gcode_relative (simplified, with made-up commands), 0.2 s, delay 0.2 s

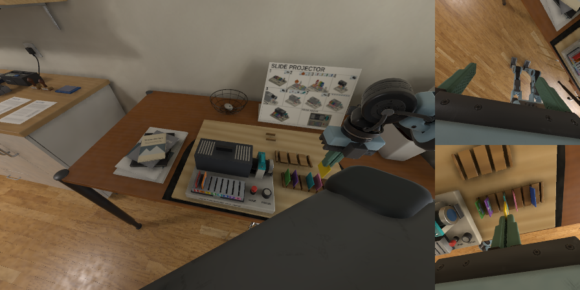R 280 -448 160, 0 -2 -100, -58 -81 2, 2. L 397 304 401, 0 0 -100, 0 -100 0, 110. Base. Head -24 47. Camera 180 -33 521, 62 -28 -73, -41 -91 0

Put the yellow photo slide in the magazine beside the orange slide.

T1 G91 G1 X24.6 Y48.6 Z10.7 A-0.8 B-1.3 C0.0 S3.4
